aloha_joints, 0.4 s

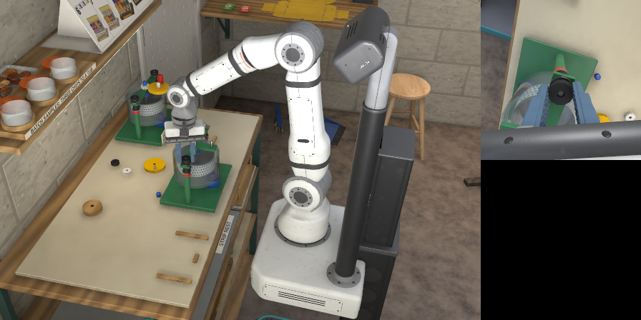R joints 8 2 125 0 52 -123, 430 -50 200, 1 0 -100, 91 42 1, 28. Torso joints 530. Base. Camera -54 1167 1166, 20 -78 -60, -97 -26 1
[0.136, 0.042, 2.184, 0.004, 0.905, -2.147, 0.25, 0.530, 0.000, 0.000, 0.000]

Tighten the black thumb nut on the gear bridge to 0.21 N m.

[0.136, 0.041, 2.186, 0.002, 0.908, -1.141, 0.21, 0.530, 0.000, 0.000, 0.000]
